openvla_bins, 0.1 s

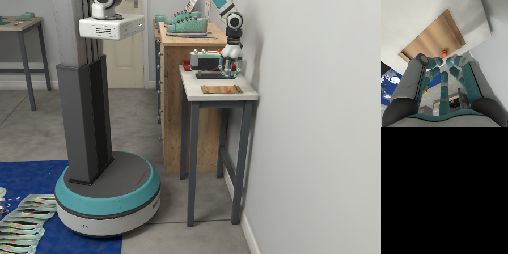R 191 -248 1624, -4 90 43, 12 43 -89, 23, tips 0 -20 146, 18 -6 146, 11 16 146, -11 16 147, -18 -6 146. Camera 1379, 3 -90 -43

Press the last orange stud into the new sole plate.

128 128 128 128 128 128 38 128 128 128 128 128 128 128 128 128 128 128 128 128 128 128
